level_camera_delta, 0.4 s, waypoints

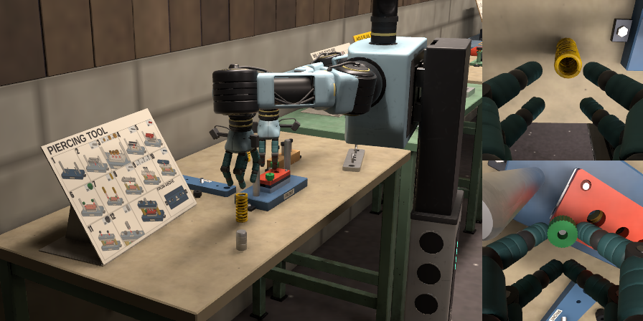R 76 581 1824, 0 100 0, -6 0 -100, 20, tips 18 -18 131, 19 18 131, -19 7 127, -19 -7 128. L -3 545 1571, 1 100 0, 52 0 85, 33, tips 19 25 131, 19 -25 131, -19 -25 131, -19 25 131. Base. Camera 665, 0 30 95, 100 1 0

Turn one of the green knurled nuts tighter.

R501501493500451500506t500497500i500503500m500503500r500497500 L500500501500500500501t501499500i500500500m500500500r500500500 B500500500
